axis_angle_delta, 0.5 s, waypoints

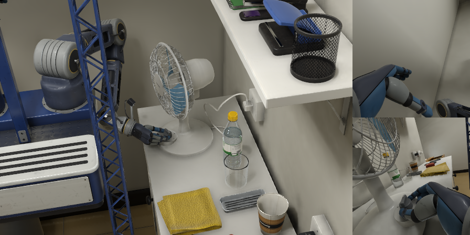R 202 -449 47, 13 -93 -35, -99 -16 5, 14, tips 13 20 104, 13 58 105, 5 37 56, -9 34 50. L 544 65 451, -19 -97 -15, -89 24 -40, 81, tips 13 10 103, 18 -89 104, 3 -89 105, -11 -90 102. Camera -1268 -312 1255, 79 -10 -61, -16 -98 -6

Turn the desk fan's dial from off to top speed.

right position: 0.1 -0.1 0.0; rotation: 0.00 0.00 -1.00 19.6; gripper: 0.0; thumb: 0.1 1.6 -0.4; index: 0.2 -1.4 -0.5; middle: 0.0 0.1 -0.3; ring: 0.0 0.2 -0.3
left position: 0.0 0.0 0.0
